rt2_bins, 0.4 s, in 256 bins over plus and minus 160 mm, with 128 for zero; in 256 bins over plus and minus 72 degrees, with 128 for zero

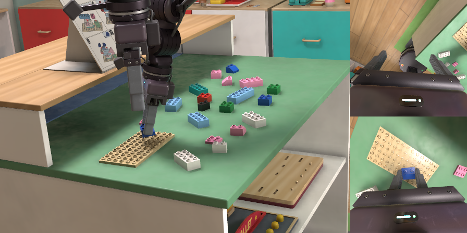R 579 -80 48, 24 9 -97, 35 -94 0, 31. L 492 283 246, 0 0 -100, 26 -97 1, 110. Base. Camera 241 1167 519, 20 -92 -33, -98 -18 -8

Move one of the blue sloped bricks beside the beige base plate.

0 77 146 126 132 122 183 254 128 128 128 128 128 128 0 128 128 128
